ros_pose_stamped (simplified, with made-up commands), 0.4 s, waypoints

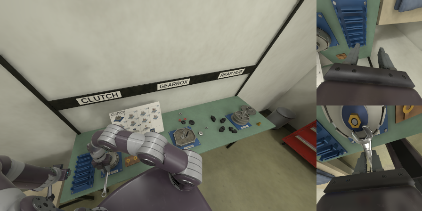R 329 184 100, -31 9 -95, -32 -95 2, 19. L 385 378 206, 40 23 -88, 27 89 36, 54. Base. Camera 13 -35 897, 61 -33 -72, -47 -88 0
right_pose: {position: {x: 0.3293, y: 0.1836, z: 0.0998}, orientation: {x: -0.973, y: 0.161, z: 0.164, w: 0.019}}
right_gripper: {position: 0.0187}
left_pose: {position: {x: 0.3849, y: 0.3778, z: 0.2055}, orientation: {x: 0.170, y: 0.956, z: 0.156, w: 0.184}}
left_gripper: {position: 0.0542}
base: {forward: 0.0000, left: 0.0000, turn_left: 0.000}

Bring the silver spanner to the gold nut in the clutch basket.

right_pose: {position: {x: 0.3368, y: 0.1804, z: 0.0974}, orientation: {x: -0.969, y: 0.155, z: 0.193, w: 0.027}}
right_gripper: {position: 0.0000}
left_pose: {position: {x: 0.3850, y: 0.3776, z: 0.2055}, orientation: {x: 0.170, y: 0.956, z: 0.156, w: 0.183}}
base: {forward: 0.0000, left: 0.0001, turn_left: 0.000}
